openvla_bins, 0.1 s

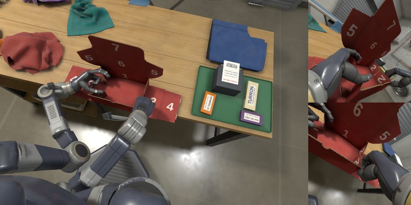R -57 32 803, -2 26 97, 27 -93 25, 0, tips 15 47 119, 19 56 123, 4 60 123, -12 63 122, -27 66 109. L -223 -82 818, 95 30 11, -28 95 -17, 63, tips 32 -9 124, 24 -85 125, 9 -89 125, -10 -41 64, -21 -40 58. Base. Camera 1610, 5 -32 -95

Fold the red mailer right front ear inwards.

127 128 128 128 128 129 0 128 131 127 128 126 127 128 127 128 128 127 128 128 127 128 128 128 128 128 128 128 162 128 128 128 128 128 128 128 128 128 128 128 128 128 128 128 128 128 128
